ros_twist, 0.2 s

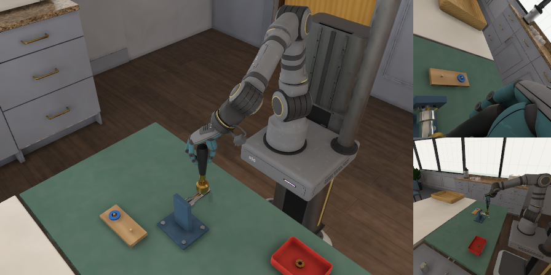R 444 -11 221, -1 1 -100, 65 -76 -1, 20, tips 14 22 104, 21 54 106, 6 55 105. Base. Camera 943 517 899, -54 -55 -64, -72 70 0

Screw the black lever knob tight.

twist: {linear: {x: -0.003, y: 0.001, z: 0.004}, angular: {x: 0.03, y: -0.03, z: -2.02}}
gripper: {position: 0.005}
thumb: {thumb_x: 0.000, thumb_y: 0.000, thumb_z: 0.000}
index: {index_x: 0.000, index_y: 0.000, index_z: 0.000}
middle: {middle_x: 0.000, middle_y: 0.000, middle_z: 0.000}
cmd_vel: {linear: {x: 0.000, y: 0.000}, angular: {z: 0.00}}
